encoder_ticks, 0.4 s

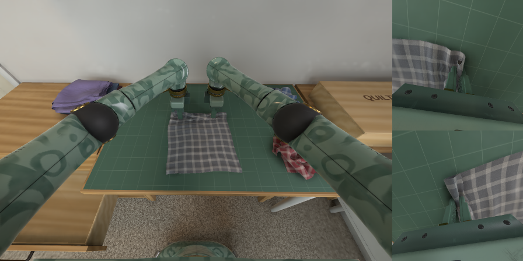R joints 82 1 -64 40 93 -109 -20, 642 -75 815, 1 1 -100, -100 0 -1, 10. L joints 82 2 -68 43 95 -109 -18, 636 71 814, 1 1 -100, 100 -1 1, 7. Torso joints 254. Base. Head 0 52. Camera 177 0 1282, 62 0 -78, 0 -100 0
2976,2058,1318,2503,3107,811,1817,10,2979,2067,1278,2536,3132,813,1841,7,254,0,0,2048,2049,2635

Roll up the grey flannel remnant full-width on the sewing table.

2973,2060,1318,2505,3106,814,1815,5,2978,2068,1278,2536,3131,815,1841,0,254,0,0,2048,2049,2636
